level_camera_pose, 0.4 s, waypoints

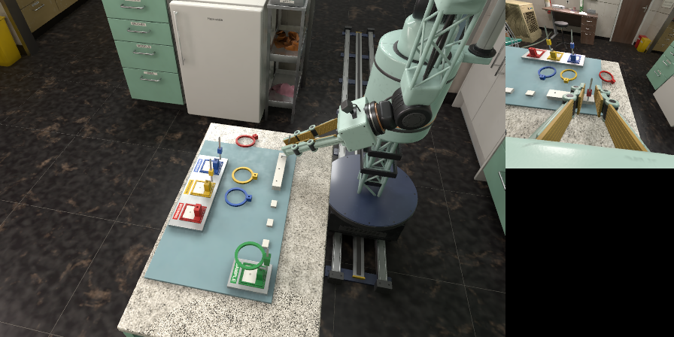R 115 707 761, -82 54 17, 21 0 98, 26. Base. Camera 788, 0 73 69, 100 0 0
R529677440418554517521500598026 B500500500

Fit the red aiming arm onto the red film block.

R529676440418555517521500598000
